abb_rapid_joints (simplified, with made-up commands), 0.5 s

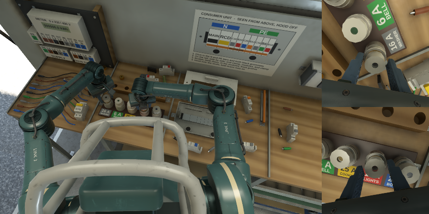R joints 85 16 -98 83 -104 76 -114, 523 -31 79, 19 0 -98, 5 -100 1, 44. L joints 85 18 -97 55 91 -80 -117, 598 146 74, 0 0 -100, -44 90 0, 44. Torso joints 387. Base. Camera -1 -48 943, 50 -6 -86, -14 -99 -1
T_ROB_R: MoveAbsJ [85.2,16.2,-97.7,83.0,-103.7,76.3,-113.5], v10, fine, tool0;
T_ROB_R: g_MoveTo 44.1;
T_ROB_L: MoveAbsJ [84.9,18.2,-97.1,54.7,91.1,-80.0,-117.4], v10, fine, tool0;
T_ROB_L: g_MoveTo 44.2;
Set_torso [387.0];
Set_base [0.0,0.0,0.0];

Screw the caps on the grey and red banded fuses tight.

T_ROB_R: MoveAbsJ [85.0,12.3,-96.3,71.7,-93.0,81.4,-148.9], v100, fine, tool0;
T_ROB_L: MoveAbsJ [85.9,18.0,-99.0,54.3,93.2,-79.2,-56.5], v20, fine, tool0;
Set_torso [385.3];
